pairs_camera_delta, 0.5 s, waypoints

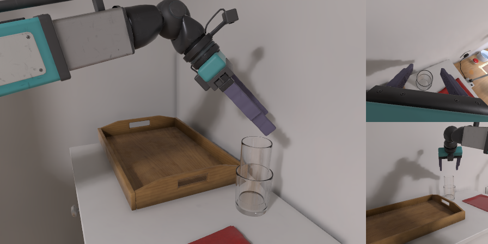R 164 -6 576, 69 71 14, -14 32 -94, 92. Camera 395, 0 -95 -33

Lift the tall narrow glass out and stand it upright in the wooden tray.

position x=-1 y=+87 z=+32 rotation rx=+0.0 ry=+0.1 rz=-0.1
